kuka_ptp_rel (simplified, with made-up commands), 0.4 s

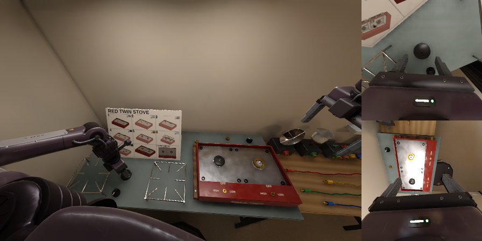R joints 155 31 -147 95 -74 50 -162, 489 -270 417, 0 0 -100, -90 -44 0, 110. L joints 94 100 -123 122 -65 -15 89, 273 410 65, 0 0 -100, -34 -94 0, 72. Torso joints 779. Base. Camera 130 32 693, 66 26 -70, 36 -93 0

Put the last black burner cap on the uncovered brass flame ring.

R: PTP_REL {A1 0.11, A2 0.05, A3 0.06, A4 0.15, A5 -0.04, A6 -0.02, A7 0.08}
L: PTP_REL {A1 -0.22, A2 -0.02, A3 -0.22, A4 -0.10, A5 0.47, A6 -0.13, A7 -0.19}
